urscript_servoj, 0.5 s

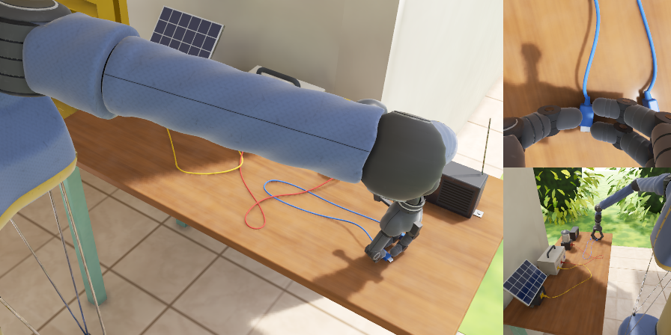R joints 75 73 -107 87 -57 5 118, 625 -656 13, 1 16 -99, 97 -23 -3, 10, tips 0 -17 160, 15 15 160, -15 15 160. Torso joints 848. Base. Camera -353 -986 1068, 62 47 -63, 61 -79 2
servoj([1.3140, 1.2737, -1.8602, 1.5241, -0.9887, 0.0940, 2.0581])
rq_move(238)
set_thumb([0.000, -0.017, 0.160])
set_index([0.015, 0.015, 0.160])
set_middle([-0.015, 0.015, 0.160])
set_torso([0.848])
set_base([0.000, 0.000, 0.0000])

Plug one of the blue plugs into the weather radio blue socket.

servoj([1.3365, 1.2662, -1.8958, 1.4820, -0.9800, 0.2036, 2.0399])
rq_move(255)
set_thumb([0.000, -0.004, 0.151])
set_index([0.015, 0.004, 0.154])
set_middle([-0.015, 0.004, 0.155])
set_torso([0.845])
set_base([0.000, 0.000, -0.0010])
